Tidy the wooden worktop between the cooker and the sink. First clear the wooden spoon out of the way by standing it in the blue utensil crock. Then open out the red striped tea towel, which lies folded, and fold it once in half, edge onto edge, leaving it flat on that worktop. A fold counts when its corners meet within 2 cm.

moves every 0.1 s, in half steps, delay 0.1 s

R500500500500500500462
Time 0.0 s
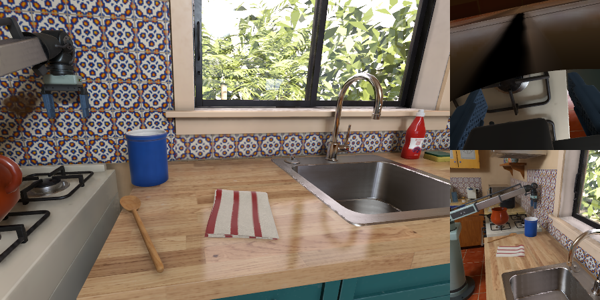C515 R370523435500600500598500518094e370473411

R510502490500498500500
R526504477500496500500
R549506455499492498500
R569508438499490498500
R587508421501488497500
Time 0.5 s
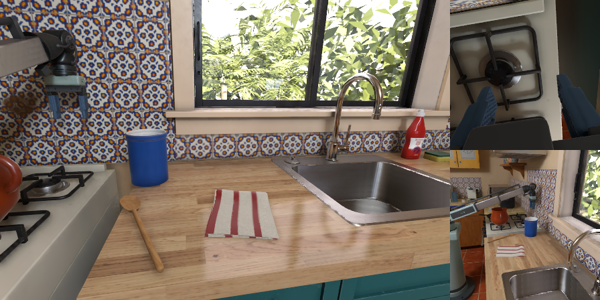C515 R377523429501600500598499522066e374474407

R596510413503486496500
R602512411502484495500
R602516411499484494500
R599520410497484495500
R595526412497486495500
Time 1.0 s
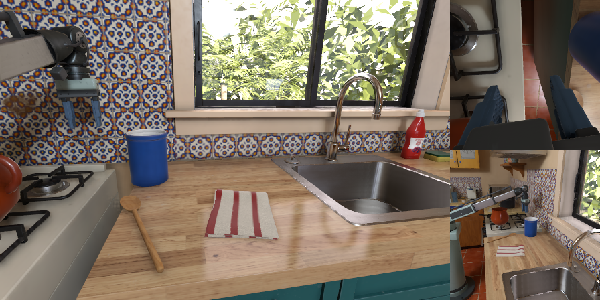C515 R400526409504600501594496533056e394478385

R596536413495486496500
R595544414493488495500
R591550416491488496500
R588556418489488497500
R584564420488490500500
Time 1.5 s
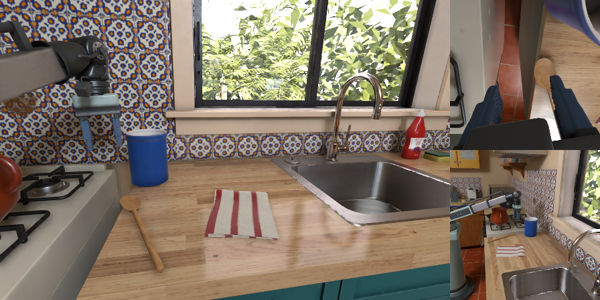C515 R427537384507600496589495545056e414487366

R581572422485490501500
R576574427487492500500
R569574438491492500500
R555562450497494499500
R540550465499494498500
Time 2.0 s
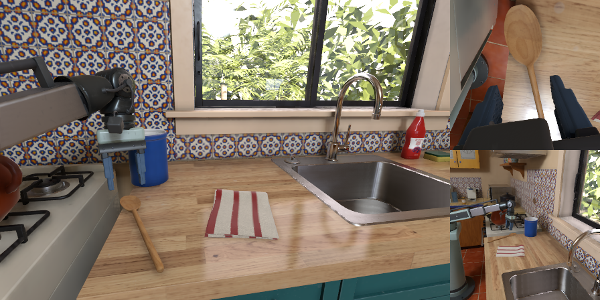C515 R446556366507599487585501553056e431504353

R521528480
R510512493
R504502498
hold
hold
R500514500
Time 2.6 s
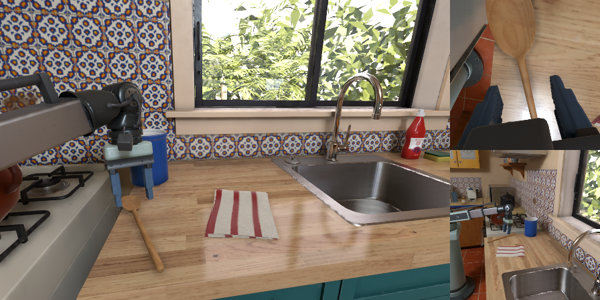C515 R450561362508599487584500554056e435510348

R502536499
R502548499
R501546497497500499500
R500532500
R500514500500500500500
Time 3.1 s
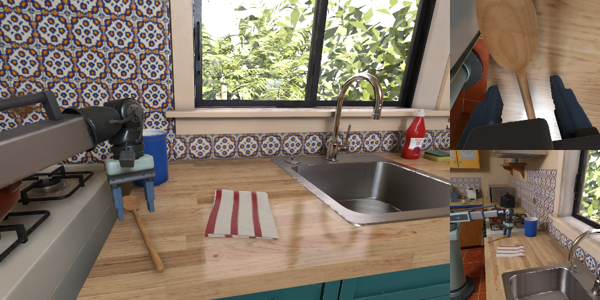C515 R451569362509599487584500554056e435517348

hold
hold
R500500500500500500460
R500500500500500500460
R500500500500500500460
hold
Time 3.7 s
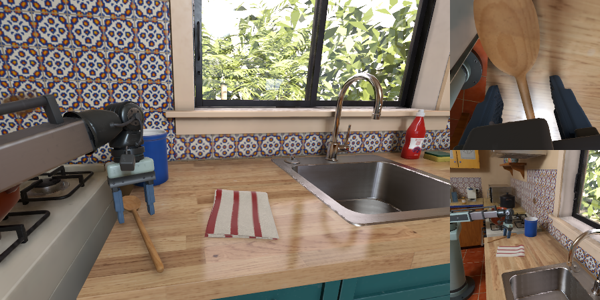C515 R451571362509599487584500554055e435519348

R500500500500500500460
R500500500500500500463
hold
hold
hold
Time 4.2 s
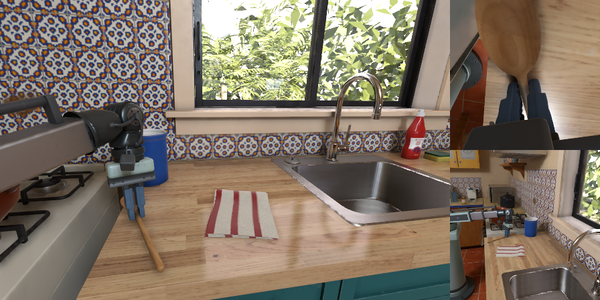C515 R451571362509599487584500554010e435519348

hold
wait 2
R500476500
R500448500
R500412500
R501388502
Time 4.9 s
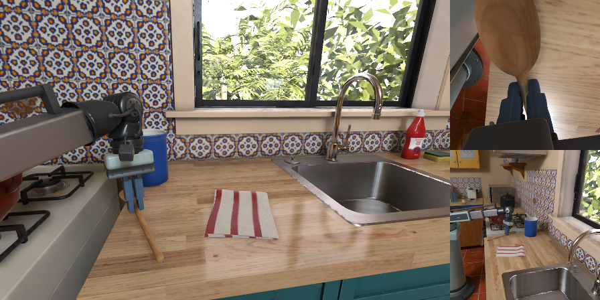C515 R451564362509599487584500554009e435515348

R500370512507500501500
R497364524515500506500
R493370545521500514500
R491376567528500521500
R487384589537500526500
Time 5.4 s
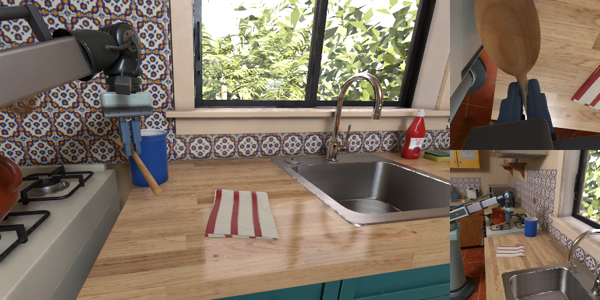C515 R450534367504600496584499554009e437486348

R485392602544500531500
R483394612549500532500
R484394613552500533500
R482394614552500533500
R482392613554500532500
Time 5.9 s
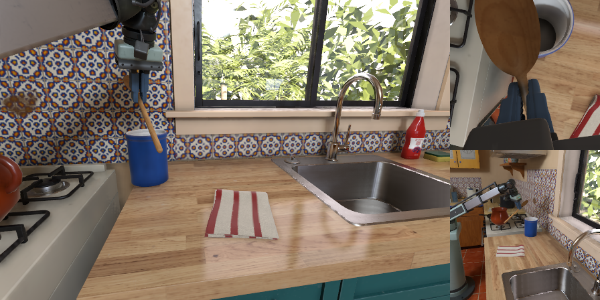C515 R446503395476590537584500554009e448464354

R476400602556500531500
R468410588560498531500
R459426568561496528500
R455450552561496524500
R457506537553496519500
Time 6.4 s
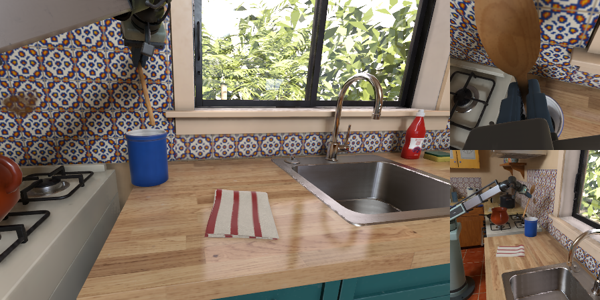C515 R438480418456553572583495555009e453459357

R464566526541498512500
R478614514522498502500
R491632505506500494500
R498632501498500492500
R499620498496500493500
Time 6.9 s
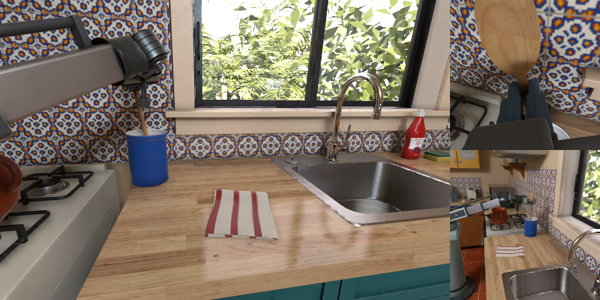C515 R432501422452533581583486554009e448487355

R500592500497500495500
R500562500497500495500
R498532501
hold
hold
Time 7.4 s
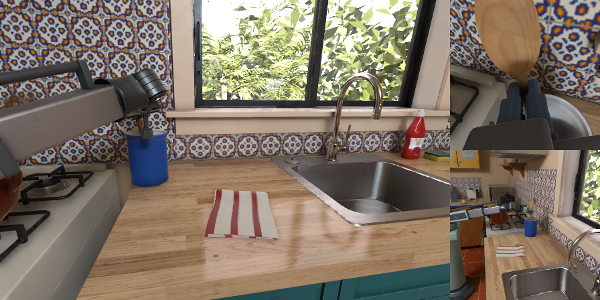C515 R431519422453536581582484555009e447504355

hold
R500502500
R497506499
R496510500499500498500
R494512501498500496500
R496512500
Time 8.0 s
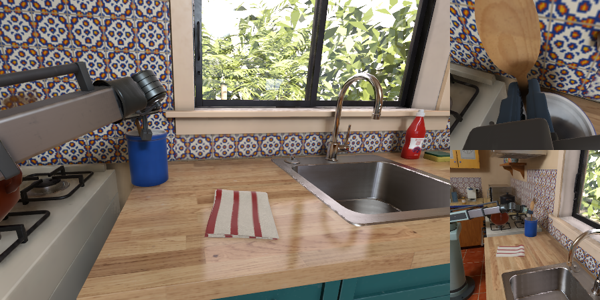C515 R431520422454537581582483555009e446505355

R498512501
R500512500
R500512500
R500510500
R500510500
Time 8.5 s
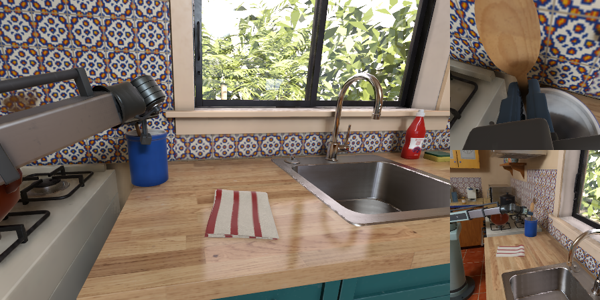C515 R430523423454538580582483555009e445507355

R500512500
R500500500
hold
hold
hold
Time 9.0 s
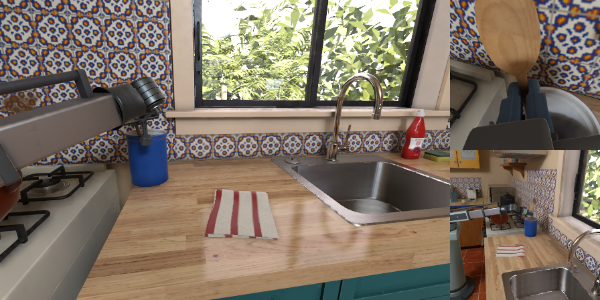C515 R430524423454538580582483555009e445508355

hold
hold
R500500500500500500527
hold
hold
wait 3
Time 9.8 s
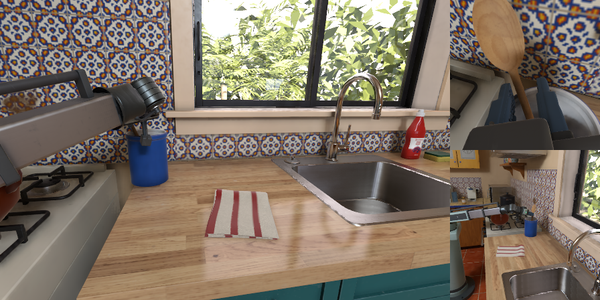C515 R430524423454538580582483555032e445508355

hold
hold
R503498496502500499524
R512490480
R524482457498502501500
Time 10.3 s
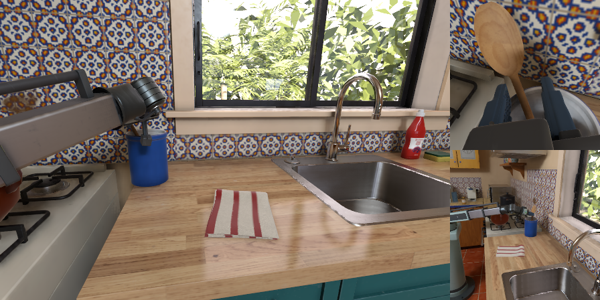C515 R430524423454538581582483555036e446508355

R545474428493510504500
R560476410487522509500
R574490405477540517500
R577508412468556524500
R577520419462566530500
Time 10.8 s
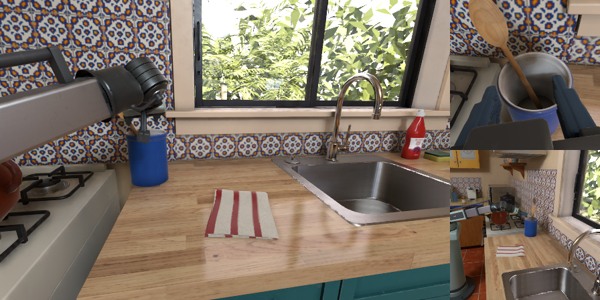C515 R445520403468544584592496538060e451502337

R574524428462566530500
R571528430461568528500
R572528427459568529500
R571528425460568531500
R572532427462566530500
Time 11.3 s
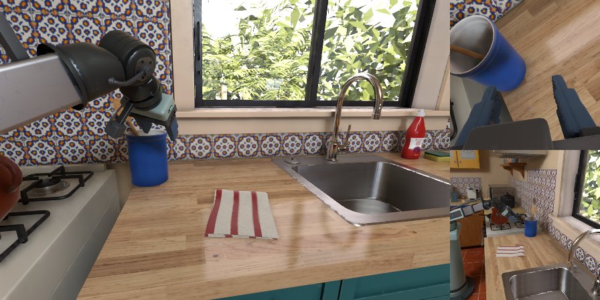C515 R463526383500568573594524477060e449496322

R575538425459568529500
R577544428459568529500
R584552432459568529500
R589562433459568529500
R595572439461566528500
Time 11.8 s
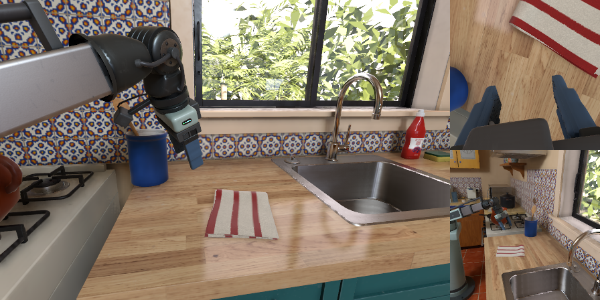C515 R484537365514591539555526420060e459493323

R600582446462564527500
R597582456466556525500
R587578464471548522500
R566562475479536516500
R549546482485526510500
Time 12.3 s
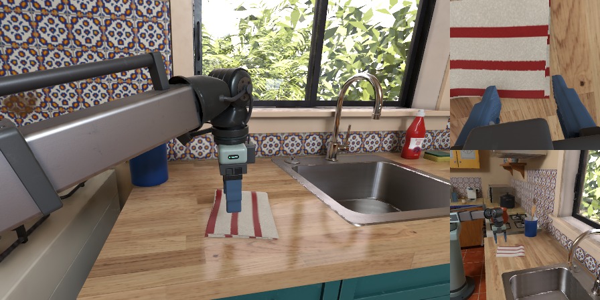C515 R507557352504600506505505400060e486504331

R525524491491514505500
R508508498
hold
hold
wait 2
R497514504498500501503
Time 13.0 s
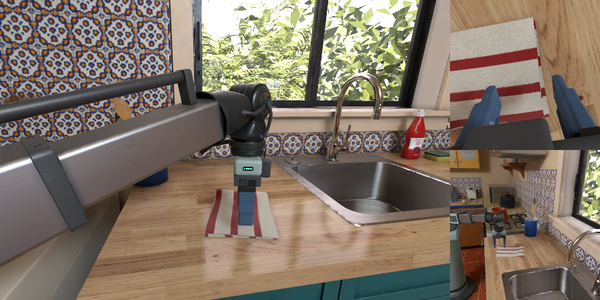C515 R512561351501600500496500400060e495509333

R496528505
R494538506496502502500
R496536505
R497532504
R500524500
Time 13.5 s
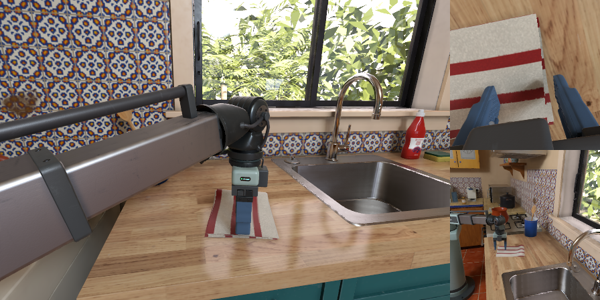C515 R511568352500600498495498400063e494515335

R500512500
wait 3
R500504500
hold
R500506500
hold
hold
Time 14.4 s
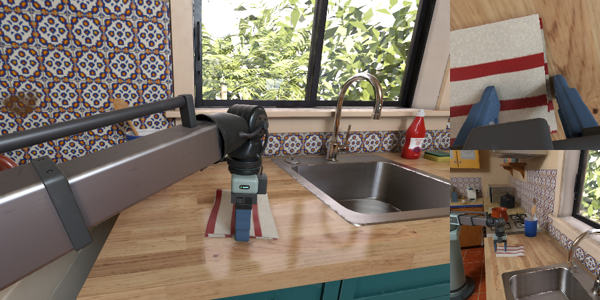C515 R511571352500600499495499400063e494518335

hold
R495504491497494499500
R488506482497486499500
R478506473498478501500
R475504466496474502500
R475504466496474502500
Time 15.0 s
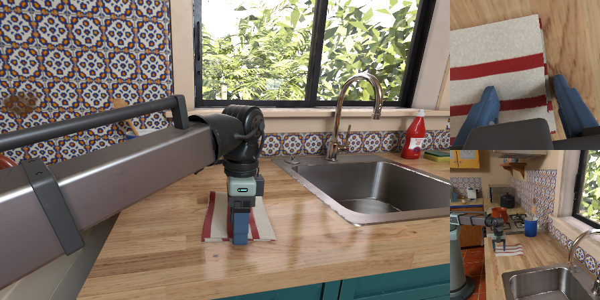C515 R508571349500600499506499400064e492518332

R480504472497480499500
R488504482497486499500
hold
hold
hold
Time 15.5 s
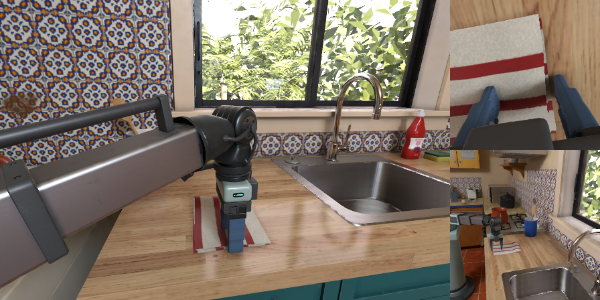C515 R505571344500600499518499402063e488518327

R499504498498500501500
hold
hold
R499506498496500500500
hold
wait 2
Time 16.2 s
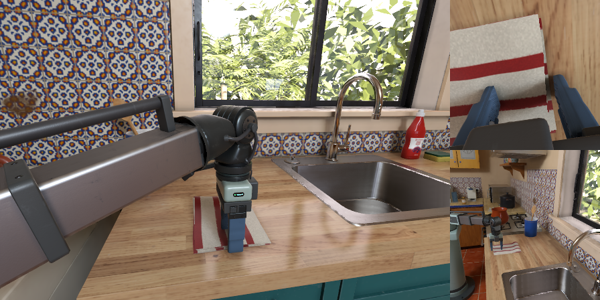C515 R505571344500600498518498402063e488518327

hold
R498506501497500499460
R498506505497500499460
R497506511497500499460
R497506515
R496506518
R497506515498498501466
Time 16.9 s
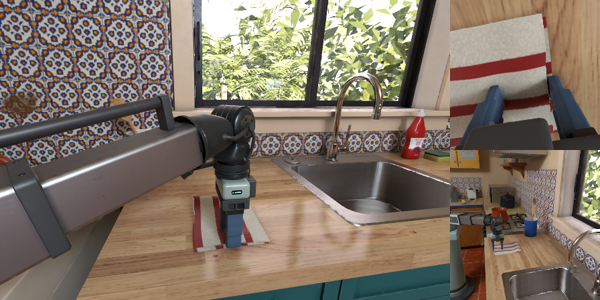C515 R505571346500600498517498402053e488518329

R497506511
R498506505
R499506503
hold
hold
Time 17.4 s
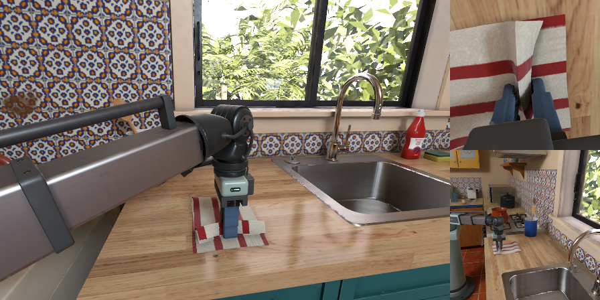C515 R504571349500600498518498402019e487518332

hold
R501502502500500500480
R501498502503500501500
hold
hold
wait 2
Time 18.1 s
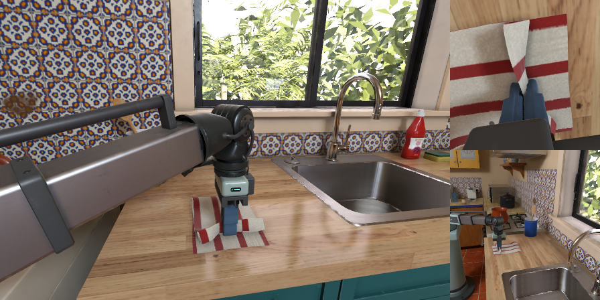C515 R504571349500600499518499402005e488518332

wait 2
R500496500
R499478510
R495456521500502500500
R493436538
R489426551502500499500
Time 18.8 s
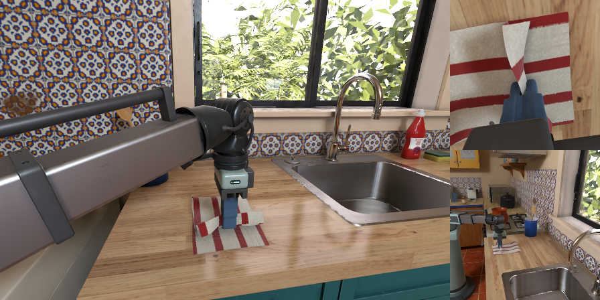C515 R504568350500600499518499402004e487514333

R488426566
R487434573
R487442580
R486450583
R486460587
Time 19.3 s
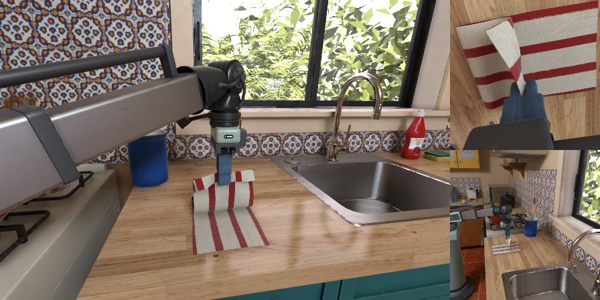C515 R501549368500600500518500402004e485498349

R483470594
R484484595
R484496595
R485508594
R483518598
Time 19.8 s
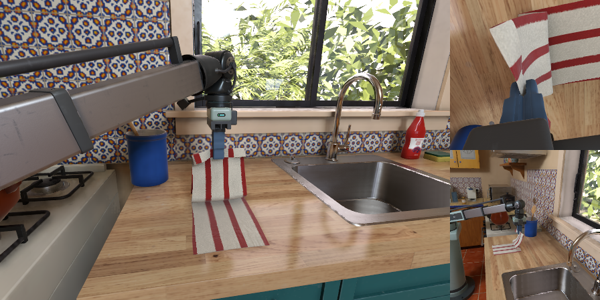C515 R497543391500600500518500402004e483492371

R484530593
R486542587
R488554579
R487564573
R491572562
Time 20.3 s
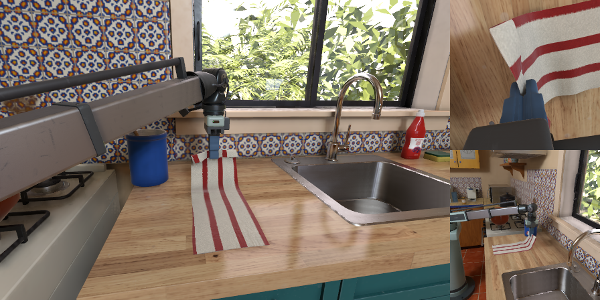C515 R493551414500600500518500402004e480499394

R491578555
R493570538
R496556525
R499532510
hold
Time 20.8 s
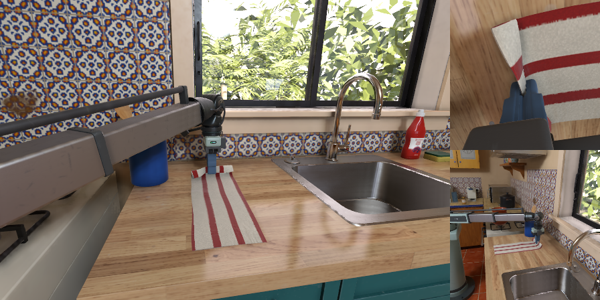C515 R491569427500600500518500402004e479515405

R500500500
hold
R500500500500502500540
R499500503500502500540
R498500505500500500540
R498500513500500500540
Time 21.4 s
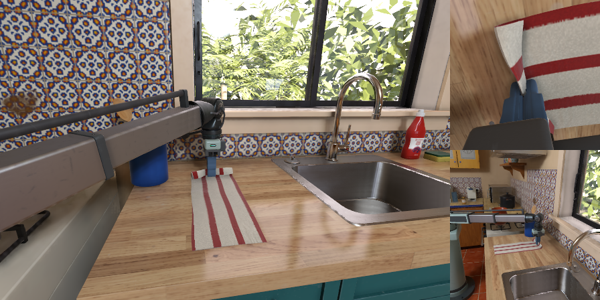C515 R490570427500600500517500401005e478516405

R498500517500500500540
R497500524500500500540
R495500532500500500537
R493500538
R493500542
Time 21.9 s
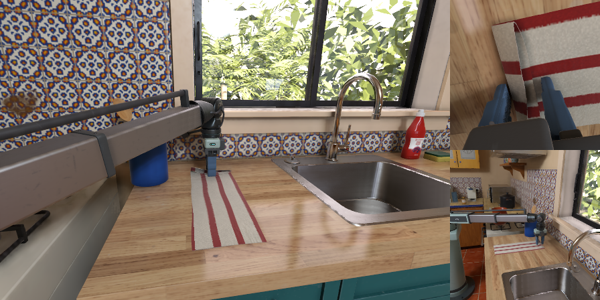C515 R490570432500600500517500401041e478516410

R492500543
R492498543
R493480545
R494462547
R493446538
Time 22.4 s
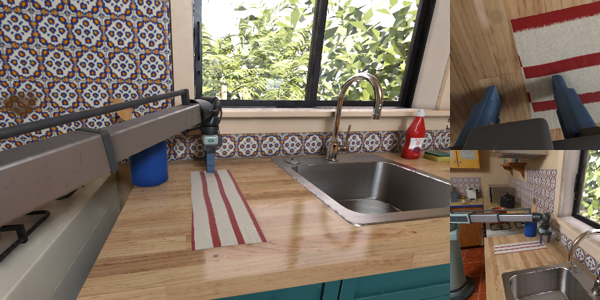C515 R488570442500600500517500401060e477515421

R495446521
R498464508
hold
hold
hold
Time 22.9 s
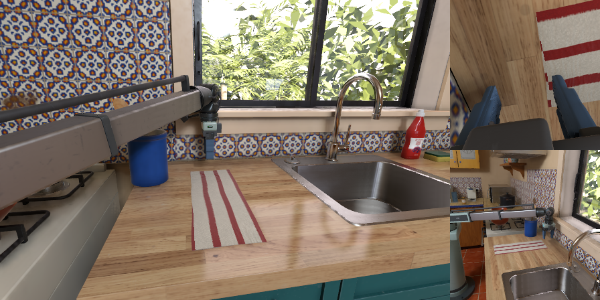C515 R487559449500600500517500401060e476506427

R499498485500486500500
R498496467500470500500
R498492446500452500500
R498490433500440500500
R497488420500428500500
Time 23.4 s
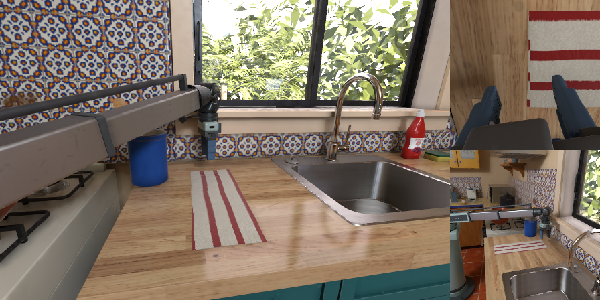C515 R486558441500600500541500409060e475505421

R497490415498422501500
R497492411497420499500
R497494411500420500500
R496500404500420500500
R496508397500420500500
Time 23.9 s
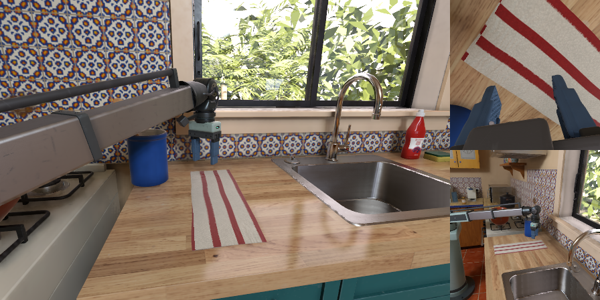C515 R486556419500600500590500456060e474503400

R495518394500424500500
R496522400500432500500
R496524418498448501500
R498520442497464499500
R500512470499480498500
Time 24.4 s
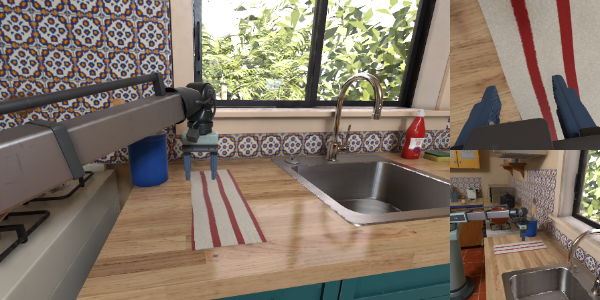C515 R485561394500600500599500512060e472508375

hold
R500500500
hold
R500502500
R498514501499500503500
R496526500
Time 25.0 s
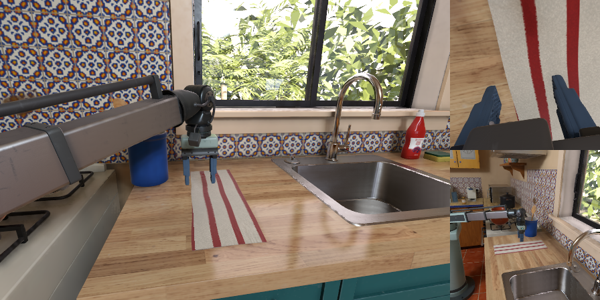C515 R485562392501600500598499518060e471509371

R496536500499502503500
R496540500501502502500
R498536501
R500524500
hold
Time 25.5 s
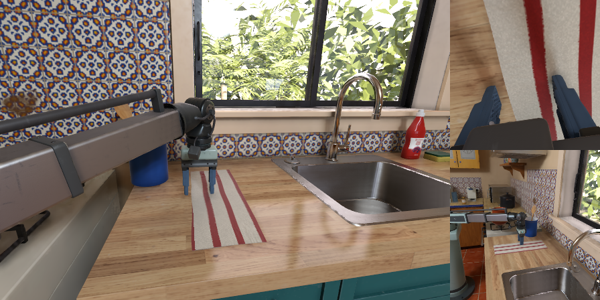C515 R484570392499600500599501517060e471517371

R500504500
hold
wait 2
R500504500499500503500
hold
R500506500
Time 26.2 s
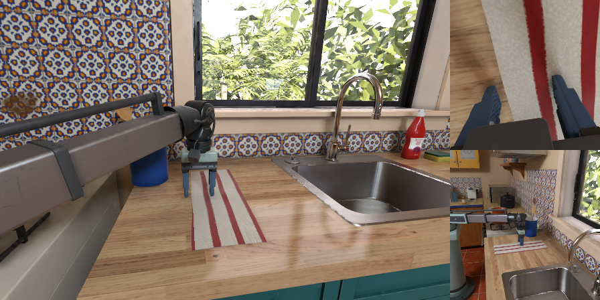C515 R484571392499600500599501517060e472518371

hold
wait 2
R500508500500500500500
hold
hold
R500506500498500501460
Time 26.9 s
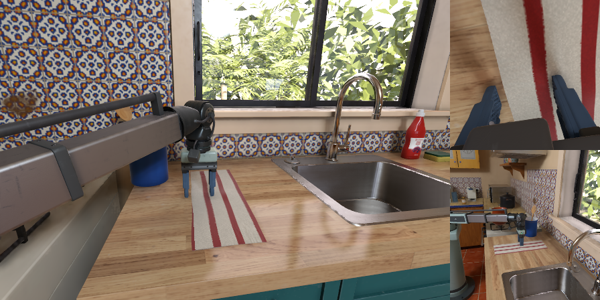C515 R484571392499600500599501517060e471518371

R504506500
R513506502
R515506503
R515506503
R513508502
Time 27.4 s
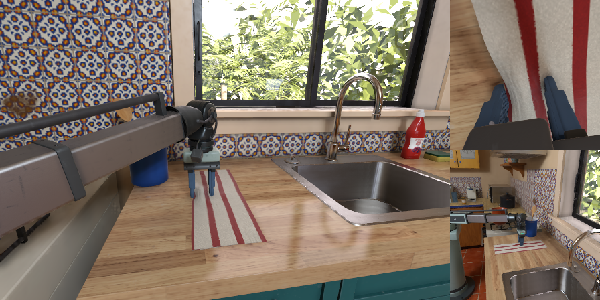C515 R486571392500600500599500517038e473518372

R513508502
R510506501501500502497
R508506502501500502490
R504508500500500500490
R503508501498500501490
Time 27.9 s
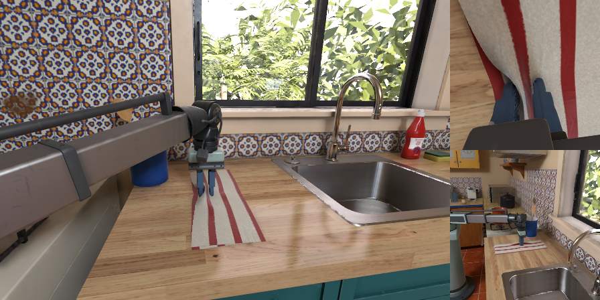C515 R488571393499600500599501517020e476518372

hold
R500506500499500503508
hold
hold
hold
